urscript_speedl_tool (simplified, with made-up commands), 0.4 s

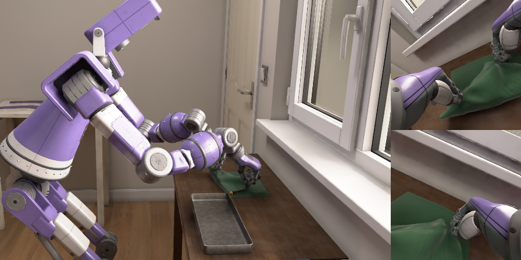R 211 548 1391, -2 98 21, 99 0 10, 0, tips 16 44 122, 24 55 125, 6 54 124, -10 43 56. L 109 536 1522, 0 100 0, -89 0 -45, 0, tips 16 -44 125, 25 -49 125, 6 -46 125, -10 -43 56. Base. Camera 584, 1 25 97, 100 -3 0

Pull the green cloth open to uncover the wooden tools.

right: speedl(in_tool([0.000, 0.000, 0.000, 0.00, 0.00, 0.00]), a=5)
right: rq_move(255)
right: set_thumb([0.000, 0.000, 0.000])
right: set_index([0.000, 0.000, 0.000])
right: set_middle([0.000, 0.000, 0.000])
right: set_ring([0.000, 0.000, 0.000])
left: speedl(in_tool([-0.001, 0.000, -0.008, 0.00, 0.00, 0.00]), a=5)
left: rq_move(196)
left: set_thumb([-0.003, 0.079, 0.014])
left: set_index([0.004, -0.072, 0.009])
left: set_middle([0.003, -0.068, 0.010])
left: set_ring([0.000, 0.000, 0.019])
set_base([0.000, 0.000, 0.000])
